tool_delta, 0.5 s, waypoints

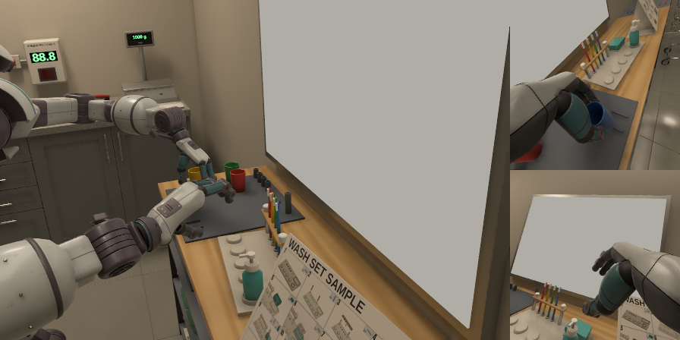R -122 451 921, 42 58 69, 63 -74 24, 78, tips 22 9 153, 33 107 155, 9 107 154. L -242 630 1489, -10 98 -15, -91 -4 41, 52, tips 21 -20 153, 34 -93 155, 9 -93 154. Base. Camera 762, -2 36 93, 100 5 0

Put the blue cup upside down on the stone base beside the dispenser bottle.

R567566559496540514500t500500500i500500500 L541440454533553482485t501485498i499508499m500507498 B500500500
